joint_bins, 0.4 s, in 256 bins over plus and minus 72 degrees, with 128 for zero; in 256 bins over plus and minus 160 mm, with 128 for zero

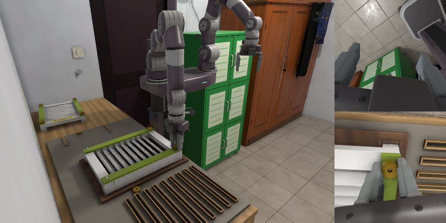R joints 21 48 5 121 -1 6 56, 370 -306 98, 0 0 -100, 97 25 0, 25. L joints 5 -5 11 124 0 50 -50, 327 209 354, 0 0 -100, -71 -70 0, 94. Torso joints 849. Base. Camera 982 -780 592, -75 53 -39, 58 81 -2

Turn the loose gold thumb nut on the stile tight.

128 128 128 127 130 129 216 0 128 128 128 128 128 128 128 255 128 128 128 128
